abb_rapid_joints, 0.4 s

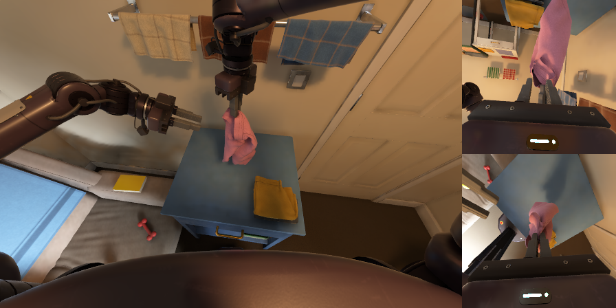R joints 145 1 -134 86 -51 58 -57, 508 -20 412, 0 1 -100, 76 -65 -1, 4. L joints 84 68 -78 109 -40 43 64, 483 95 392, 0 -92 -40, 100 0 0, 28. Torso joints 801. Base. Camera 131 0 704, 60 -1 -80, -2 -100 0
T_ROB_R: MoveAbsJ [145.2,1.3,-134.4,86.1,-51.2,57.7,-56.7], vmax, fine, tool0;
T_ROB_R: g_MoveTo 4.0;
T_ROB_L: MoveAbsJ [83.6,67.5,-78.4,108.6,-40.4,43.3,64.3], vmax, fine, tool0;
T_ROB_L: g_MoveTo 27.7;
Set_torso [801.0];
Set_base [0.0,0.0,0.0];

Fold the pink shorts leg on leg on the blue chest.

T_ROB_R: MoveAbsJ [145.5,1.3,-134.5,86.5,-50.8,57.5,-66.5], vmax, fine, tool0;
T_ROB_R: g_MoveTo 0.0;
T_ROB_L: MoveAbsJ [80.7,68.0,-77.6,111.1,-36.3,41.9,66.2], vmax, fine, tool0;
